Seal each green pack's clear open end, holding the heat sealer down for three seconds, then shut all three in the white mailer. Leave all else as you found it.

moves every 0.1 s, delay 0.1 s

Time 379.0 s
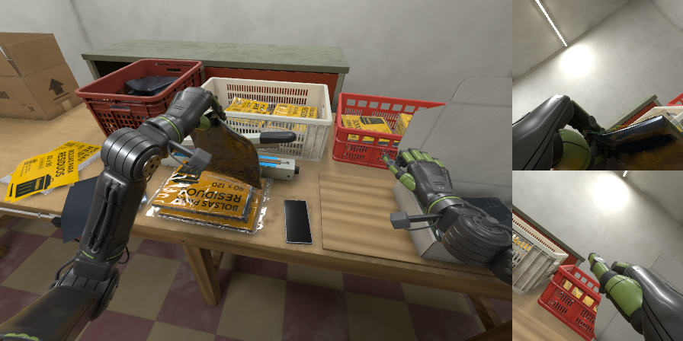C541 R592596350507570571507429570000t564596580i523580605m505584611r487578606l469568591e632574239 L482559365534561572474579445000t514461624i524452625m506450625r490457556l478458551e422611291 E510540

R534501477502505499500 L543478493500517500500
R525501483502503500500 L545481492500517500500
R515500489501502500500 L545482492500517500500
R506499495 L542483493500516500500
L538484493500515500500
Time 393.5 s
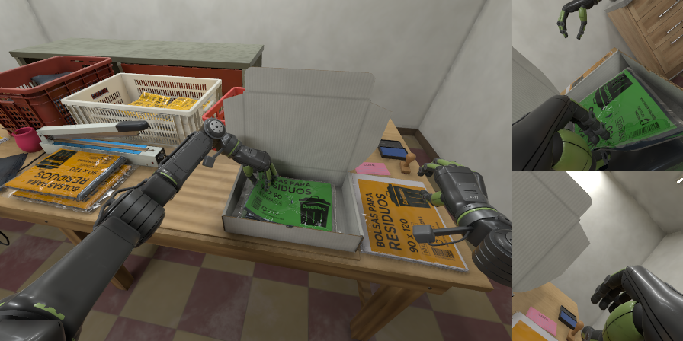C541 R599591344519566573502426567031t515524624i521570625m504570625r487571622l472573609e634570230 L506621372526597496405526517020t515471625i525437627m507434626r490459560l479460554e443586314 E510540

R458464519502499484500e487507548 L499498499t500512498r500500502l500500502
R459465519502499487500e484501549 Lt500507498i499498499
R459465520501498492500 Lr500500502
R459465520501498497500 L498498499500500501500t500500499r500500502l501500501
R459464519502499502500 L498497499t500497501
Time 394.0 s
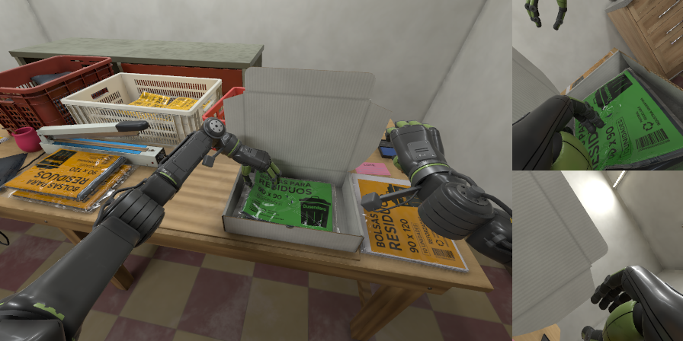C541 R578572355533558575482426565031t515524624i521570625m504570625r487571622l472573609e627573255 L506621371526597496405526517055t515492623i523422626m507422626r490459564l478460558e443586313 E510540

R459464519502500506500e472491545 L497495499500500500500t500496501
R460464520501499508500 L496494499t500495501l500500501
R460464520501499508500 L494491499500499499500t499495501
R462466521500499509500 L490486498500496497500t499495501
R463469523497498509500 L487481497500494495500
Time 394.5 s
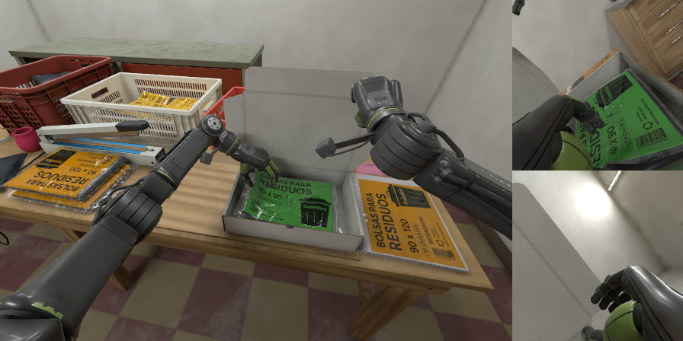C541 R556553366526559576488424563031t515524624i521570625m504570625r487571622l472573609e611568278 L504618371526597496405526516051t515488624i523422625m507422626r490459566l479461560e441586313 E510540

R466473526493497510500e465478528 L484475496500490493500t500497500
R471477529490497512500 L482472494499487490500t500499500e466512487
R477483529488496512500 L482473493499485489500
R482488526488496510500 L485475494500486490500t500501500
R490493519491497508500 L490482495500490493500
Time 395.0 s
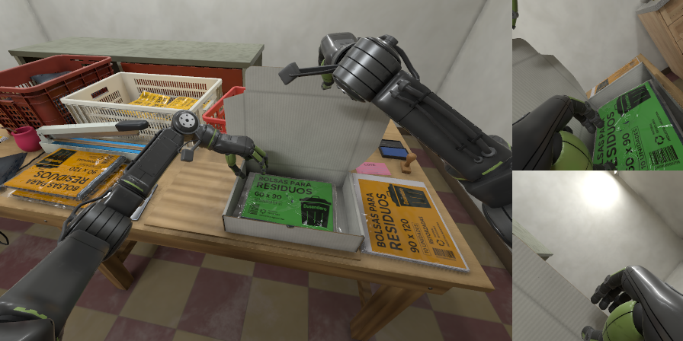C541 R538541381509574567499433574031t515524624i521570625m504570625r487571622l472573609e592557293 L497605370539592502408539497047t515484625i523422625m507422626r490459566l479461560e426591307 E510540

R495496511494498505500 L494488496500494495500
R500498505497499503500 L498493497
hold
hold
R501499499
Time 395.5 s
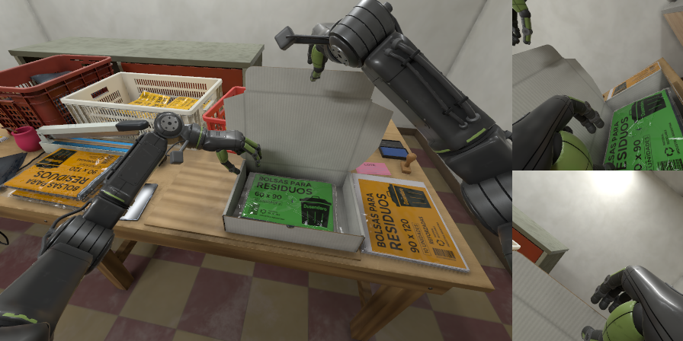C541 R534539386501581558501442581031t515524624i521570625m504570625r487571622l472573609e585553296 L494600368546588506412547488048t515485625i523422625m507422626r490459566l479461560e420594303 E510540

hold
hold
R502499498 L501499499
L502499499
R502499498
hold
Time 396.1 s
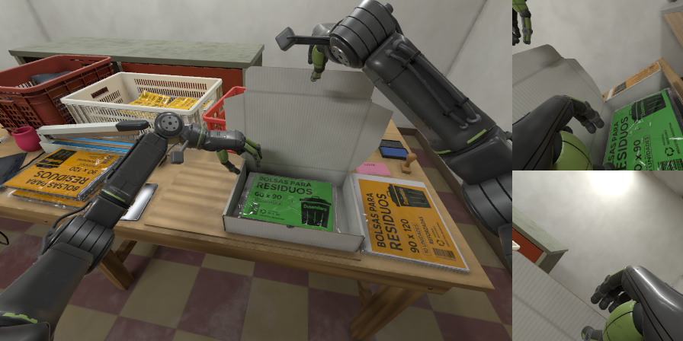C541 R534539386501581559501441581031t515524624i521570625m504570625r487571622l472573609e586553295 L494600369546589506412547488048t515485625i523422625m507422626r490459566l479461560e420594303 E510540

hold
hold
R502500505499500500500 L498496501500497499500
R503501511498500500500 L494494504501493498500
R504503517496499500500 L488491508503489497500
R504506521495499500500 L485488511504485496500
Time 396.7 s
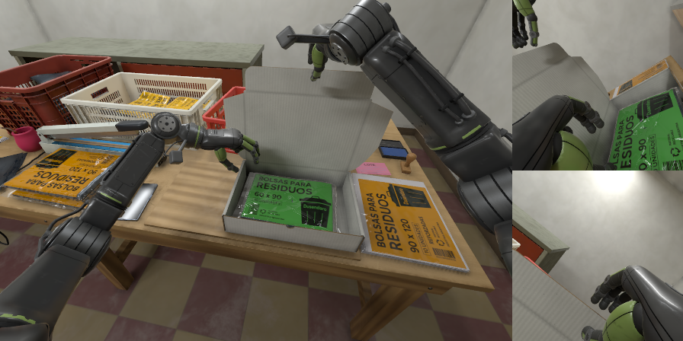C541 R535540390501582557501443582031t515524624i521570625m504570625r487571622l472573609e584552296 L492598370547587511414548482048t515485625i523422625m507422626r490459566l479461560e418594302 E510540

R504512518497500500500 L482484514504482495500
R503518512 L481484515504481494500
R503524506502500500500 L481483515505480494500
R502525501505500500500 L481484515505480494500
R502522498508500500500e513521495 L481483515504480494500
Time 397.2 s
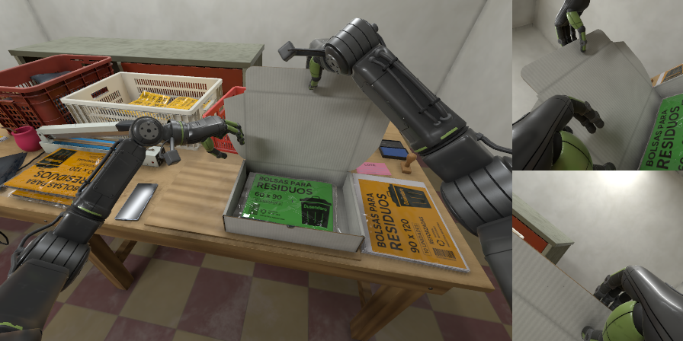C541 R536550398501584555501445584031t515524624i521570625m504570625r487571622l472573609e581555297 L482590380548581534430559459048t515485624i523422625m507422626r490459566l479461560e411596296 E510540

R501517497511500500500e514522493 L482484515504480495500
R501511495516500500500 L482483516505479495500
R501506494519500499500 L481483516505479494500
R501504494520500499500 L481484515504480494500
R501505495521500500500i500498500 L483485516504481494500
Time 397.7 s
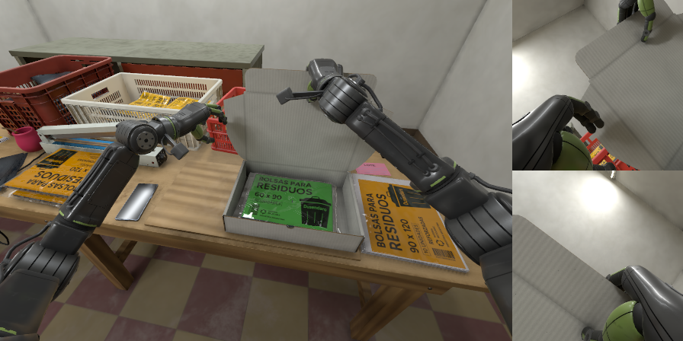C540 R536556397501566575500425566033t515523624i521572625m504570625r487571622l472573609e587568294 L471582390538572557456569442048t515485624i523422625m507422626r490459566l479461560e407598293 E510540

R502505496521500500500i500497500 L486487514504483495500
R502506496522500499500 L489490511503486497500
R502507496522500499500i500498500r500496500 L493493507502491498500
R502508496523500500500t501507499i500496499m500499500r500495500l500499500e490534490 L497496503
R502508497523500500500t502511498i500494499m500498499
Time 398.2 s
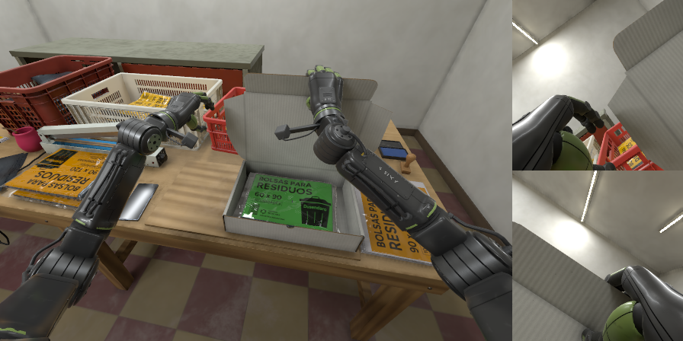C540 R536555395501532595499405532035t514521624i521573626m504570625r487569622l473575609e588585289 L464576397528567569476575438048t515485624i523422625m507422626r490459566l479461560e414604294 E510540

R502508497522500500500t502512498l500499500 L501499500500499501500
R503507496521500501500t502512498i499495499m500498499
R503506496520500501500t501506499m500498500r500499500
R503505497516500501500t500501500r500498500l499499500
R503504498511500501500t500499501i500500501
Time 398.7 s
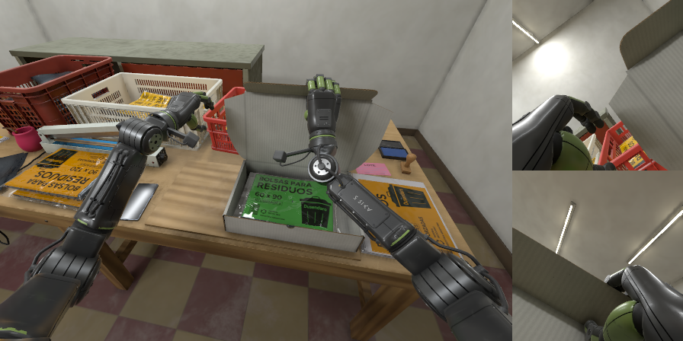C540 R536556393501497600498400497021t515531623i521568624m504567624r487566622l473576609e583596286 L464576397527567569476574438048t515485625i523422625m507422626r490459566l479461560e415604294 E510540

R503502499t501498501r500498500
Rt501497501m500501501
hold
R503501500501500502500t500497501i500499500
hold
Rt500497500
Rt500498500i500500499l500499500
R503500500500501501500t500499500i500500499l500499500
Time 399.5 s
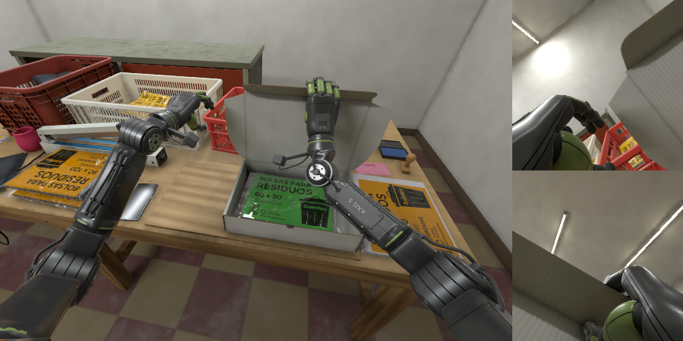C540 R536556393501490600499400490024t515529624i521569625m504567625r487564622l473577609e582596286 L464576397527567569476574438048t515485624i523422625m507422626r490459566l479461560e415604294 E510540

R503498499499501501500t500499500i500502500m500502500r500502500l500502500
R503495498498502502500t500497500i500504501m500504500r500504500l500504500
R502493497496503502500t500492501i500507501m500507500r500509500l500506500 L501498498
R501491497496503501500t499487500i500510500m500509500r500514500l500506500
R501491496497502501500t499486500i500509500
